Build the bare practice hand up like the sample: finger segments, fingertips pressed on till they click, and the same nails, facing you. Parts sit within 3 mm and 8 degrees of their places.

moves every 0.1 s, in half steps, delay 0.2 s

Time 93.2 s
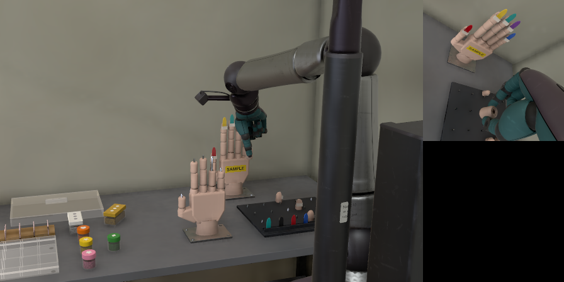C515 R521600602517599499507500600004t515534624i515561625m506545563r490542556l478542551e564529505

R406462436499484502500
R423478446499488502500
R446494460
R466502474
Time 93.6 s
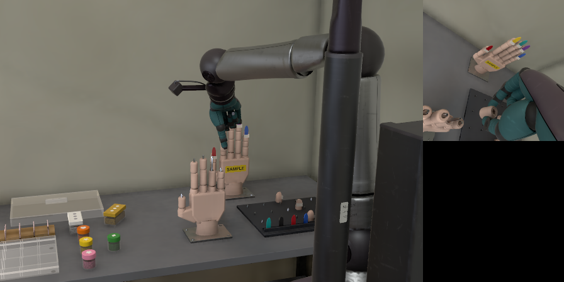C515 R505594592517599501497500600004t515534624i515561625m506545563r490542556l478542551e564529503

R482504486
hold
hold
hold
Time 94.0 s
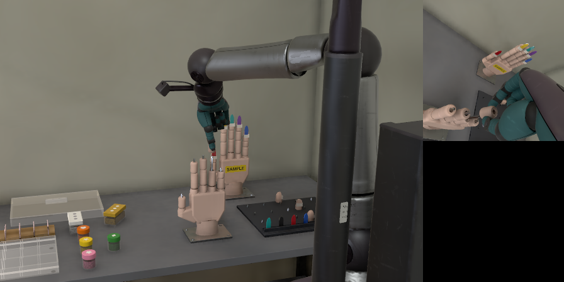C515 R501594589517599501496500600004t515534624i515561625m506545563r490542556l478542551e563529504

hold
hold
hold
R505500502
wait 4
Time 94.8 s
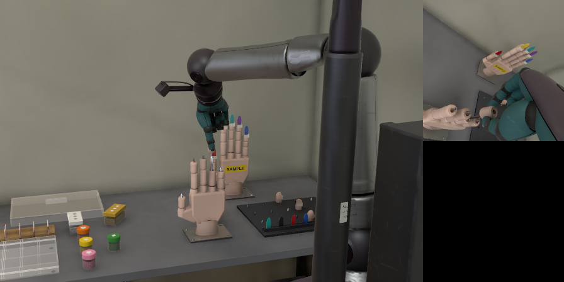C515 R501594589517599501496500600004t515534624i515561625m506545563r490542556l478542551e563529504

R505502494501500498500
R505508489503500497500
R505512489
R503516493
R503520497
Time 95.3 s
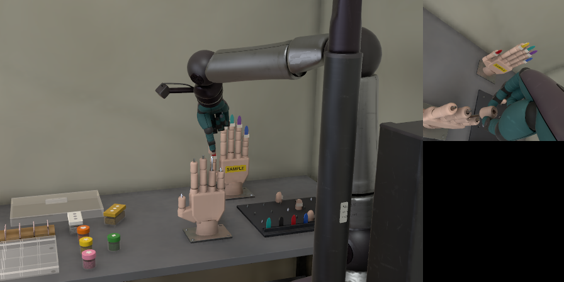C515 R501596588518598502496499600004t515534624i515561625m506545563r490542556l478542551e563529503

R503524499
R503532499
R503538499
R503538499
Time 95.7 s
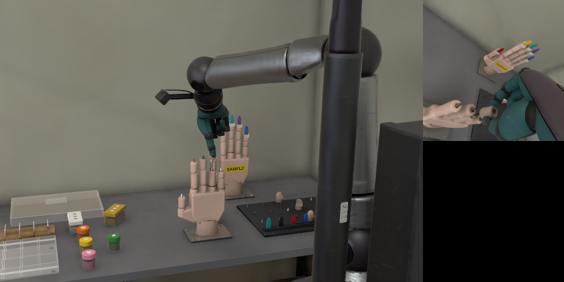C515 R501599588518598502496499600004t515534624i515561625m506545563r490542556l478542551e563529504

R503532499
R503520499
hold
hold
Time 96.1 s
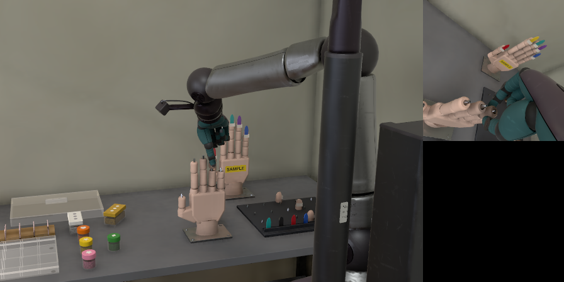C515 R501605588518598502496499600004t515534624i515562625m506545563r490542556l478542551e562530505

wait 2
Rt501504499i501496499
Rt501500500i500499500
Rt500498500i500502500
Rt500496500i500504500
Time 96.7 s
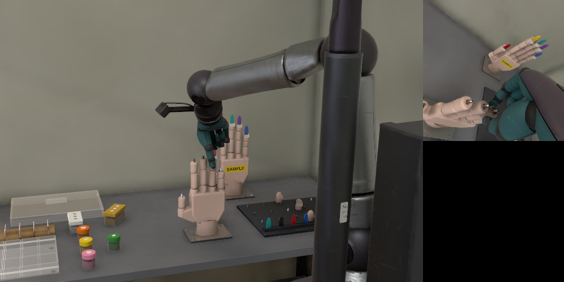C515 R501605588518598502496499600005t515533624i516562625m506545563r490542556l478542551e561530505

Rt500492500i500507500m500500502r500499502l500499501
Rm500500504r500497503l501497503
Rt500496500i500503500m500499504r500499506l500499504
Rm500500506r500499504l500499503
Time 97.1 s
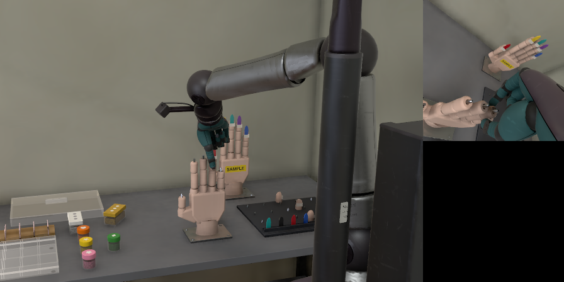C515 R501605588518598502496499600015t515526625i515568625m506545565r490541558l478541552e562530505

R503498499r500500504l500501504
R503494499m500499507l501499504
R504484500m500499504r500500502l501499504
R509470504m500499503r500500502
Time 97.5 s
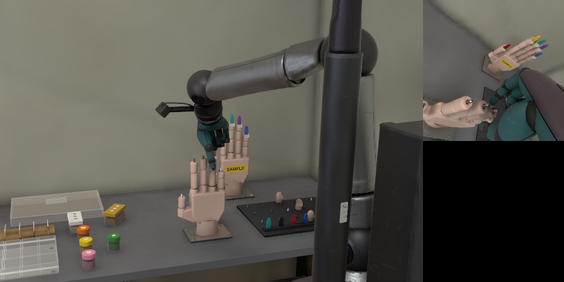C515 R501605588518598502496499600016t515525625i516569625m506544571r490540563l478540557e562530505

R527466514501498498500
R553472533500496496500r500500502
R583494550501494492500
R603518564500492489500
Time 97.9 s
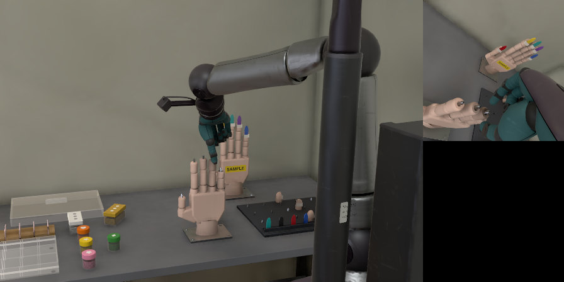C515 R504601590519598502495499600016t515525625i516569625m506543574r491540565l479539559e563529504

R614540569501490487500
R615556571501488487500
R615568571502488486500
R612574568502486486500
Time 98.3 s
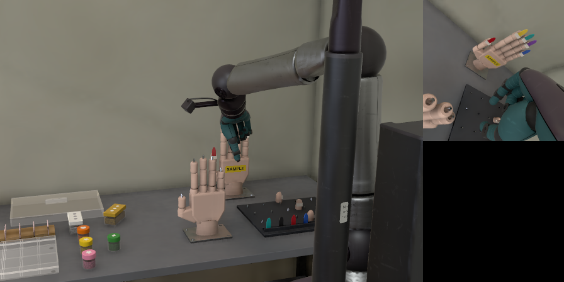C515 R521605600525597504490499599016t515525625i516569625m506543574r491540566l479539559e565529503

R610578567502486486500
R609582564502486486500
R607584565502488486500
R607586564502488486500
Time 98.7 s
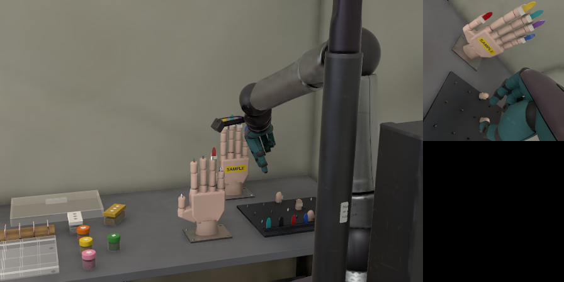C515 R541619613533594507482499598016t515525625i516569625m506543574r491540566l479539559e563530509

R602584561502488486500
R594582555503490488500
R578572546502492490500
R558560533
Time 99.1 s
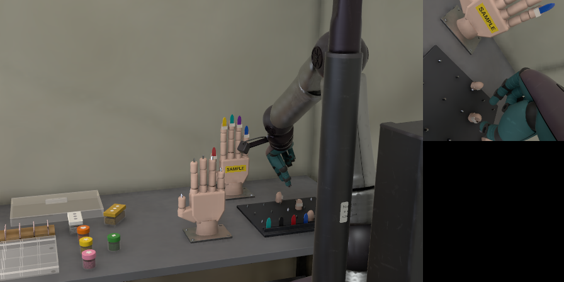C515 R555631622539592509476500597016t515525625i516569625m506543574r491540566l479539559e559532520

R536542518
R518524508
hold
hold
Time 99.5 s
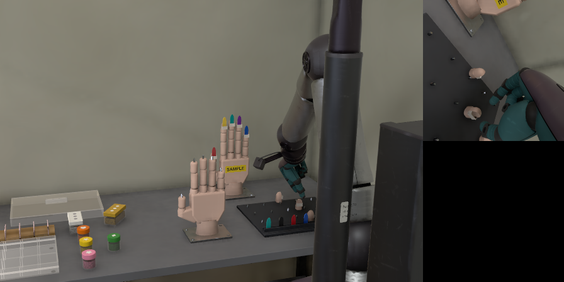C515 R562639626541590511474501597016t515525625i516569625m506543574r491540566l479539559e557535527

hold
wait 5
R498510499
R497520501
R497528501499500502500
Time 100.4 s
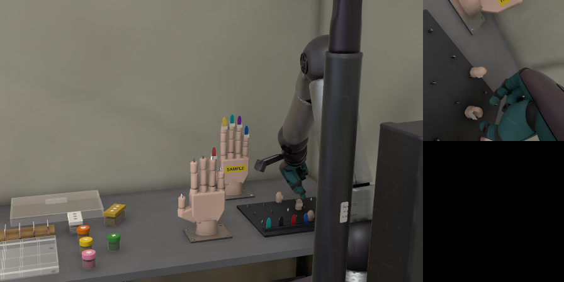C515 R562640626541590511474500597016t515525625i516569625m506543574r491540566l479539559e556535527

R500526500
R501518498
hold
hold
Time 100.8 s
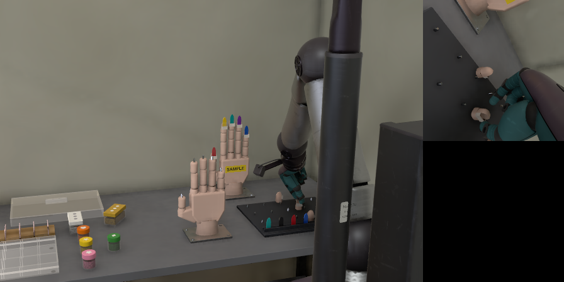C515 R562644627541591510474500597016t515525625i516569625m506543574r491540566l479539559e554537530

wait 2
Rt500505500i500495500
hold
Rt500505500
Rt500505500i500495500
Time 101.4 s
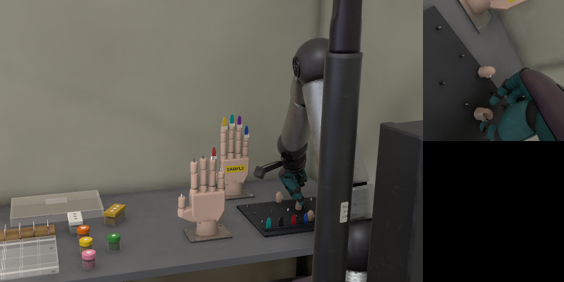C515 R562645627541591510474500597013t515527625i516567626m506543574r491540566l479539559e553537530

Rt500504500i500495500
Rt500505500i500495500
Rt499505500i500494500
Rt500503499i500496499
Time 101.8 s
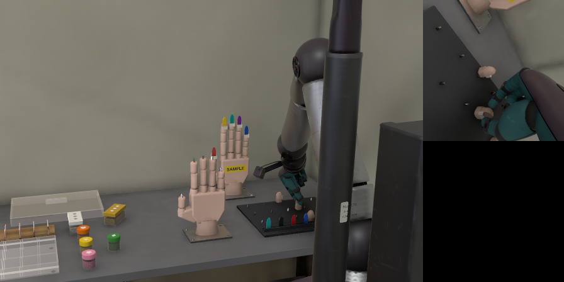C515 R562645627541591510474500597005t515533625i516562626m506543574r491540566l479539559e553537530

Rt501507497i501492497m500500498r500501498l500500499
Rm500500497r500500497l500500498
R501496498t501509498i501491498l500500497
R501492498t501509498m500500497r500500497
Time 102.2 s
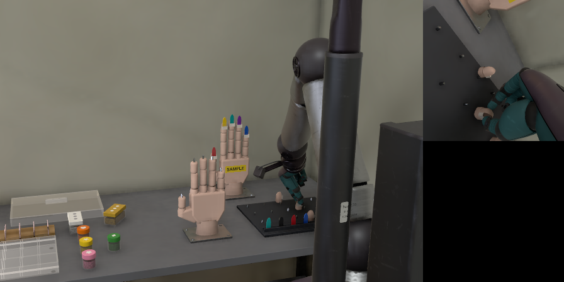C515 R562645627541591510474500597001t515535624i516558625m506543573r491540565l479539559e553537530

R496474500t501510498i501491498m500500497l500501498
R486450502t501511497i502489496m500500497r499501498l500501498
R463426503502500501500t501512497i502488496m500500497r499501498l501501498
R435408504t501513496i502487495m500500497r500501497l500501498
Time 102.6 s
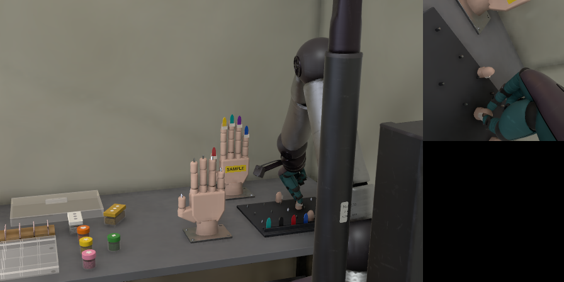C515 R561643627541591510474501597000t515536624i516558626m506543569r491540562l479540556e555536528

R409404498t501514495i502486495m500500497l500501498
R389406494t502515495i503485495r500501497l500501498e506490472
R379414485t502513496i502487496m500501498l500501498
R371424479t501508498i501491497m500501498
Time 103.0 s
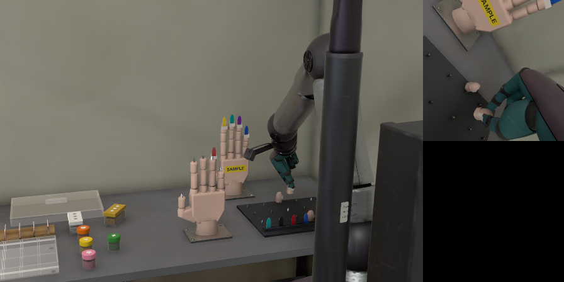C515 R551629627540591511474500597000t514536624i516557626m506544566r490541559l478541553e558533522

R368434471t501507498i500492497r500501499
R363442463r500501500
R364452456i501493498m500500501l501499501
R363460449502498501500
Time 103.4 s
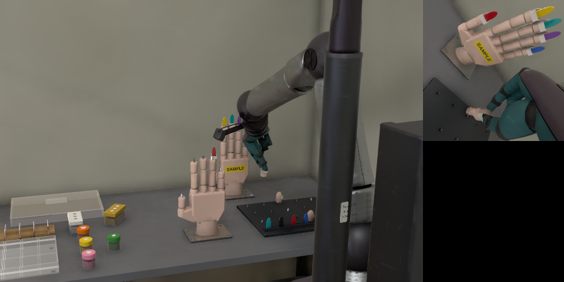C515 R530617624540591511474500597000t514536625i516557626m506545564r490542557l478542552e556533520

R366468442
R367474434
R372480425
R375486417
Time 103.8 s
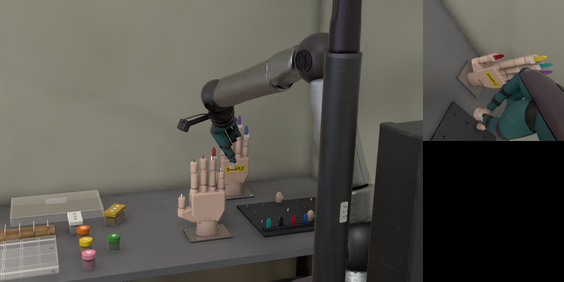C515 R508611617540591512474499596000t514536624i516558626m506545565r490543557l479541553e550534520

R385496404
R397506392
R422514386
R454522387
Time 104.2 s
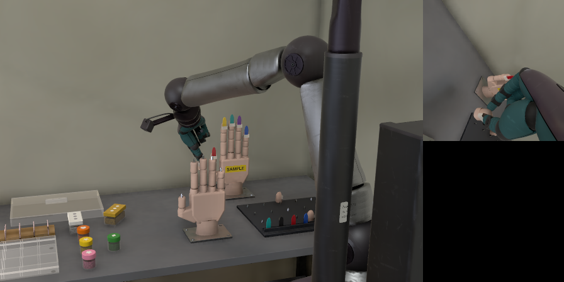C515 R486609601540591512473499596000t514536624i516558626m506545565r490543557l479541553e544535518

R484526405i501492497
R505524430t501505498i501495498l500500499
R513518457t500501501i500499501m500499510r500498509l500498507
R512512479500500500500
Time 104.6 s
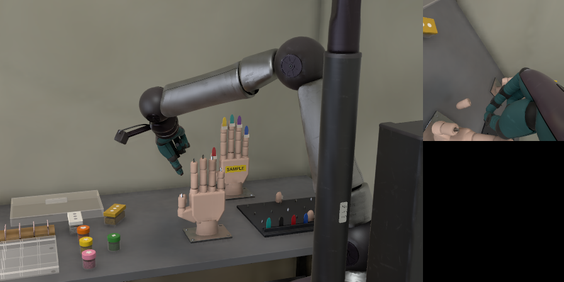C515 R480613587540591512473499596000t515541623i517552624m506545565r490543557l479541553e543534514

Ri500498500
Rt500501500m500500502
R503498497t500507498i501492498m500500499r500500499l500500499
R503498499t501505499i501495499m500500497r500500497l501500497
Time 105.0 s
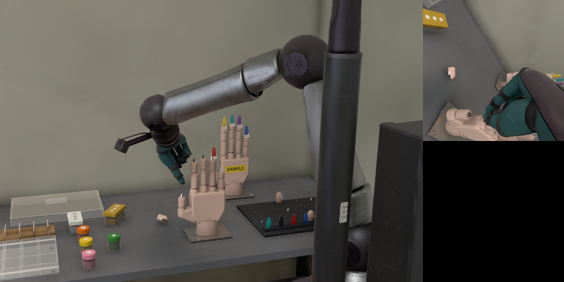C515 R482615583540591512473499596000t515540625i516552626m506544574r490541566l479539559e544534513

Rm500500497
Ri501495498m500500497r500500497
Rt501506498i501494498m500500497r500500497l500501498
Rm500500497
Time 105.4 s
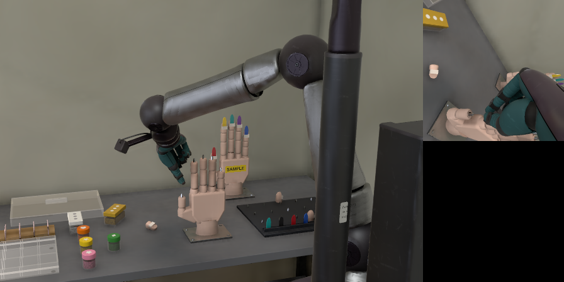C515 R482615583540591512473499596000t515540625i517551626m506544572r490541563l479539557e544534512

R499496502t500504498i500497499m500500499
R490492507t500495500i499505501m500500502r500500502l500500502
R477500516501510507500t500487500i499514500m500500505r500500504l500499504
R464518526501528518500t500485500i499517500m500500505r500500504
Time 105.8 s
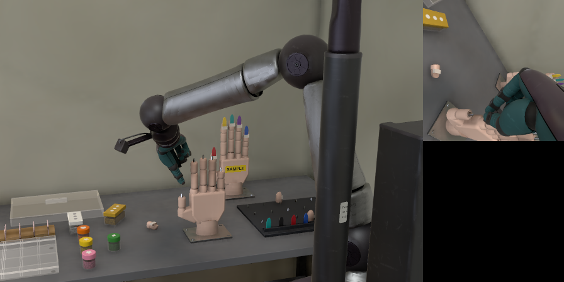C515 R481615583540591512473499596000t515540624i516552626m506543569r490540561l479540555e544534513

R459540532502546529500l500500502
R459554532503558537500i499507500r500500502l500500501
R465560530502564538500r500500501
R468560527503566541500
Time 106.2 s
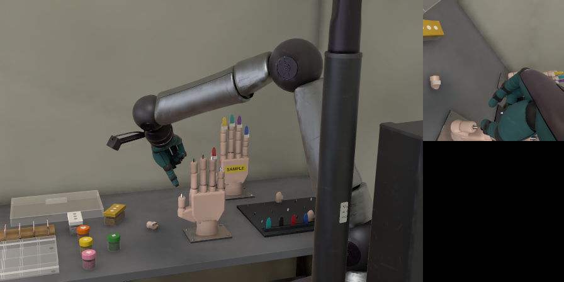C515 R476618587533594507489496599015t515526624i516568626m506543574r490540565l478539559e536538517

R471562524503566541500
R472564523503566541500
R475568522503564541500
R475572522502562540500
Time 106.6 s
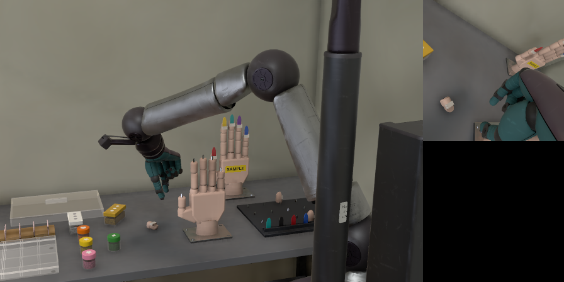C515 R469628591513599500525496597016t515525624i515569626m507544574r490540566l478539559e527544521

R478570519502552534500
R485560513
R490544507
R497524503
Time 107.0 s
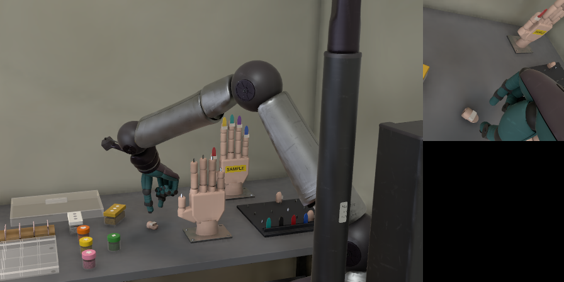C515 R464640595492600501555504583016t515525624i515569626m507544574r490540566l478539559e521549525

hold
hold
hold
hold
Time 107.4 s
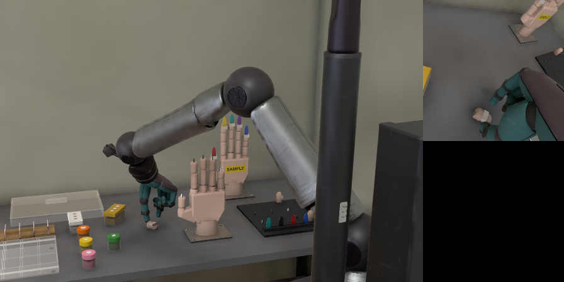C515 R463644595490599502558505581016t515525624i515569626m507544574r490540566l478539559e519551526

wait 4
R503512499
R503526499501502503500
R504536500
R503534499
R503524497499500502500
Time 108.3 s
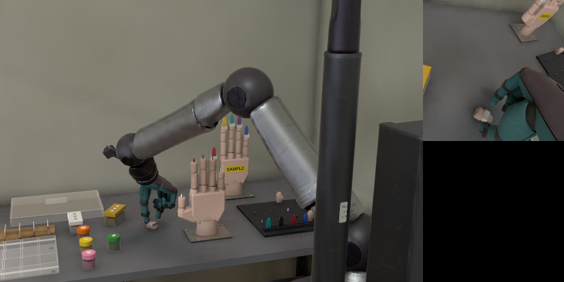C515 R463647595489599502558505581016t515525624i515569626m507544574r490540566l478539559e518552526

hold
hold
R503500499
hold
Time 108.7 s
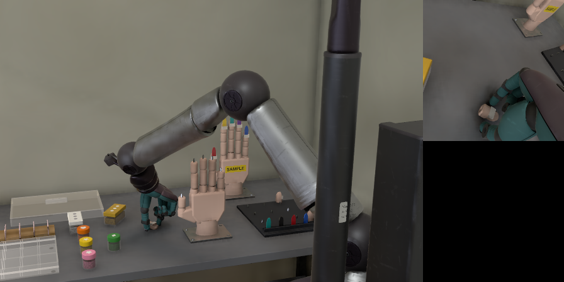C515 R463650595488599502559505581016t515525624i515569626m507544574r490540566l478539559e518552526

hold
hold
R500502500i499500499
hold
Ri500500499
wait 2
Rt500505500i500498501
R503500499
Rt500505500
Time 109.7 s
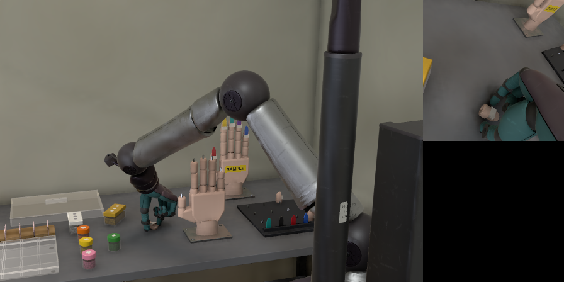C515 R463651595489599502559505581016t515525624i515569625m507544574r490540566l478539559e517553527

Rt500504500i500495500
Rt500504500i500495500
Rt500504500i500494500
Rt500504500i501494500
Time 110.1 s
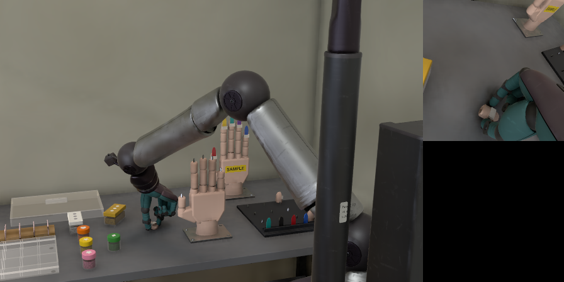C515 R463650596488599502559505581009t515531624i515566626m507543574r490540566l478539559e517553526

Rt500504500i501494500
Rt500500499i501497499
Rt500504499i501493498m500500499r500500499l501500499
Rt501508497i502490496m500500497r500500497l501500497
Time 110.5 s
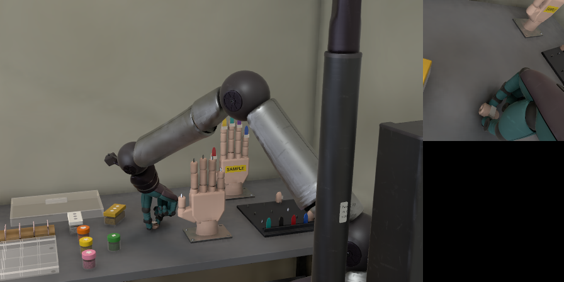C515 R463650596489599502559505581005t515533625i515563626m507543574r490540566l478539559e517552526

Rt501509497i501491497
R501500498t501509497m500500497r500500497
R501494498m500500497r500500497l501501497
R498484499500498500500i501492498m500500497
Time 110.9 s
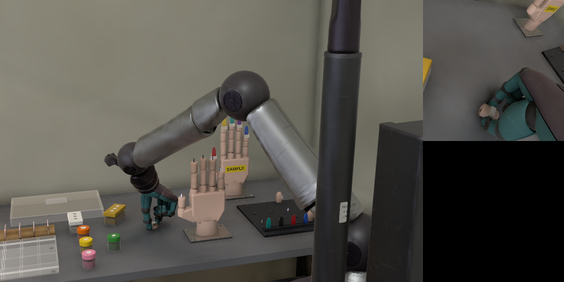C515 R463651595488599502559505581004t515533624i516561625m507544572r490540563l479539557e517553526

R488468501500496500500t501508498m500500497r500500497
R471464507500490500500t501509498m500500497r500500497l500500498
R451474511500482500500
R445496515500478500500t501506499i501495499m500500497r499501498l500501498
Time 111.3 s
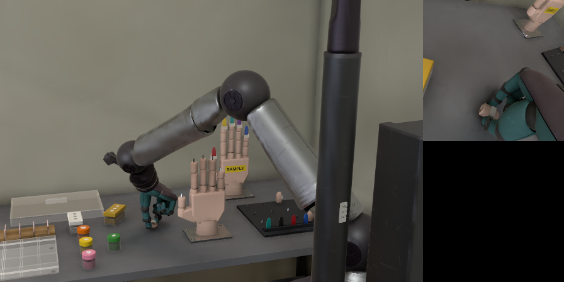C515 R462648596489599502557505582004t515534624i515561625m507544568r491540560l480540554e518552526

R453518512500482500500t501504499i501496499l500501499
R470528508m499500500r499501500l500501501
R485524504r500501501l500500502
R496516500m500500502r500500502
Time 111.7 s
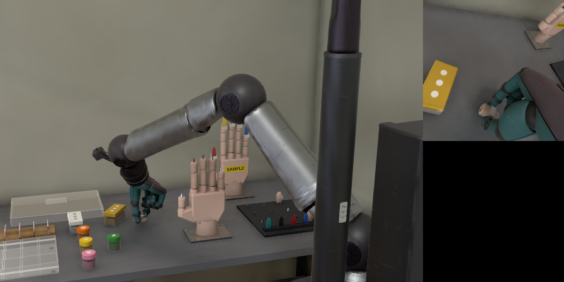C515 R454648598489599500549505587004t516534624i516562626m507544565r490541558l479541552e515556528

hold
hold
hold
hold
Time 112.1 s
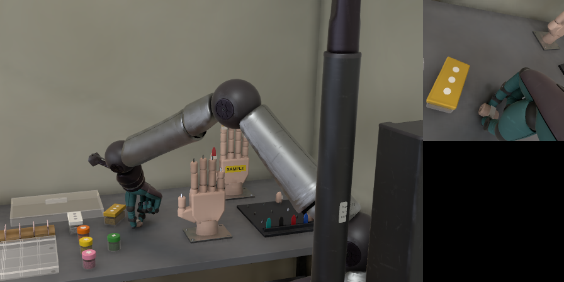C515 R452650598489599500548505588004t516533624i516561626m507544567r490541560l478541554e514557529

hold
hold
R503502499
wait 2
Rt500502499i500498499
Rt500501500i500501500
Rt500498500i500502500
Rt500496500i500505500
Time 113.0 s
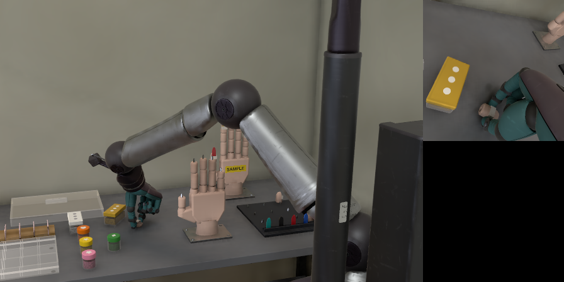C515 R452651598489599500548505588005t516533624i516561625m507544567r490541560l478541554e513557529

Rt500493500i499507500m500500502r500500502l500499501
Ri499508501r500499503l500499503
Rt500497500i499508501m500501503l501498503
R503500499i499507501m500501503r500499503l501499503
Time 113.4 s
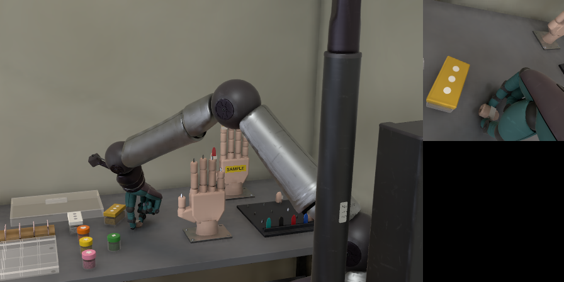C515 R452651598489599500548505588011t515528624i516564625m507544568r490541561l478540555e513557529

R504500500503500508500i499507501m500500502r500500502
R507500499511500520500i498506501m499500502r500500502l500500502e518478490
R510502498517500532500m499500502r500500502
R510502498521500540500
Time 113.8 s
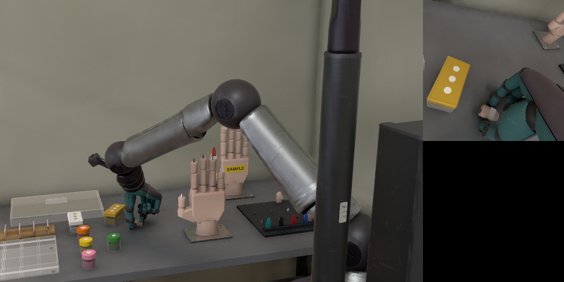C515 R452651598487599501548505588015t515526624i516568625m507544571r490540564l479539558e514556528

R511504496522500543500
R511506496522500545500m500499501
R509508495522498545500
R509510495522498545500i500503500m500499501
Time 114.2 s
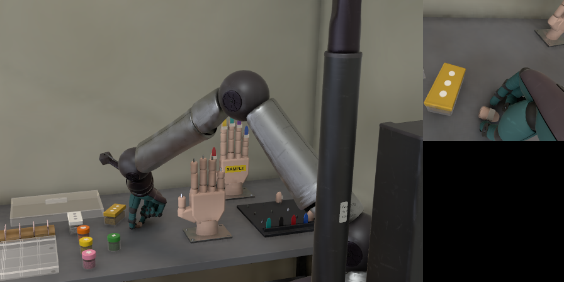C515 R453650598467594513547504588016t515526624i514569625m506544573r490540566l479539559e518550522

R507510494517498536500i500502500m500500501
R504508495511500525500
hold
Ri499501501
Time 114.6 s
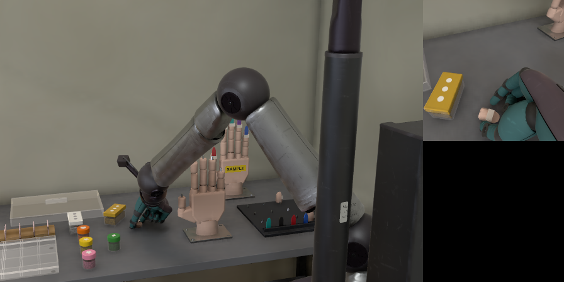C515 R453651598448582523545504589016t515526624i515570625m506543574r490540566l479539559e514550512

R501504498i499500501
hold
hold
R499504497500496496500i499500500
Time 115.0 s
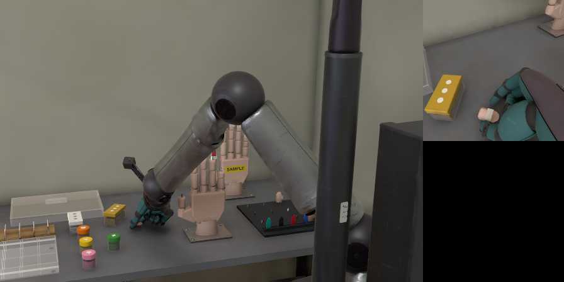C515 R453651598445580525546504589015t515526624i515569626m506544574r490540566l479539559e513551510

R498502495504494491500
Ri499499500
hold
R499502497
Ri500497499
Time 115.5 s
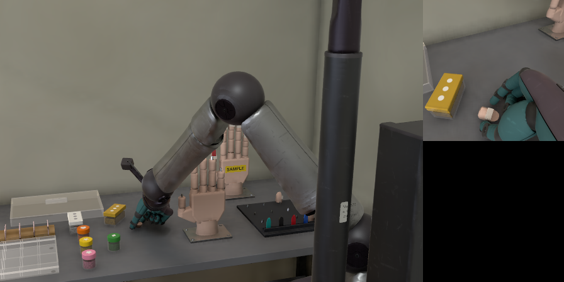C515 R453651598448582525544500590016t515526624i515571626m506544574r490540566l479539559e513551510

hold
Ri500496499
Rt499504500i500494500
Ri500495500
Rt499504500i500495500
Rt499504500i500494500
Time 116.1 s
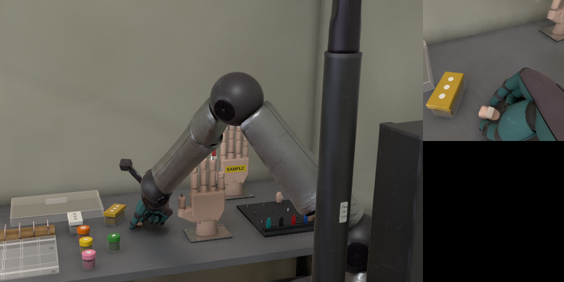C515 R453651597448582525543500590011t516528624i515566626m506544574r490540566l479539559e513551510

Rt499504500
Rt499505500i500494500
Rt500505500i501493500
Rt500503499i501495499
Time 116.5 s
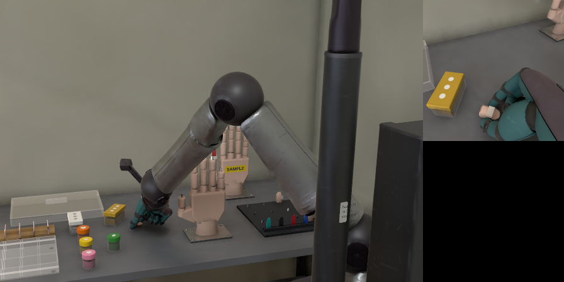C515 R453651598448582525543500590006t516532625i515562626m506544574r490540566l479539559e513551510

Rt500507498i501491497m500500498r500501498l500501498
Rt500509497i501490496m500500497r500500497l501500497
R501500498t500511497i501489496l501501497
R501496498m500500497r500500497l501501497
